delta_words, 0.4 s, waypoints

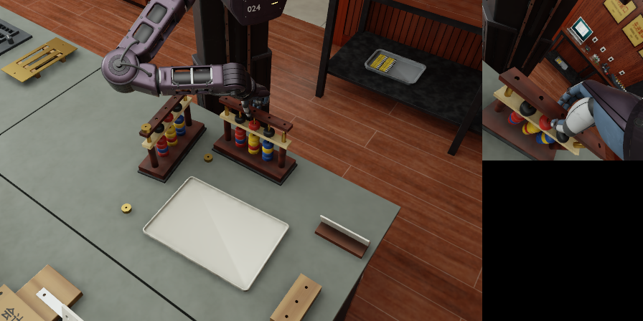R 24 861 949, 3 100 -2, 59 0 81, 22, tips 13 22 104, 20 57 105, 5 57 105, -9 36 47, -18 35 43. Base. Camera 1061, -1 75 66, 100 1 0

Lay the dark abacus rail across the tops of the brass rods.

R down 10 close 15t503528489i498485495m499486494r500500500l501499501 B500500500
